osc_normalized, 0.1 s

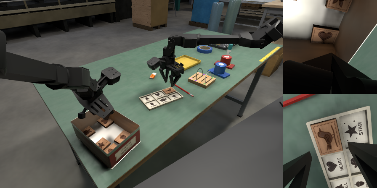R 503 -106 61, -1 2 -100, -100 4 2, 48. L 442 256 100, 43 -23 -87, 87 36 33, 0. Camera -10 339 474, 71 -40 -58, -51 -86 -2

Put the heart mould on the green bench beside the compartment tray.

[0.003, 0.001, 0.013, 0.001, -0.005, 0.001, -0.46, 0.000, 0.000, 0.000, 0.000, 0.000, 0.000, 1.00]
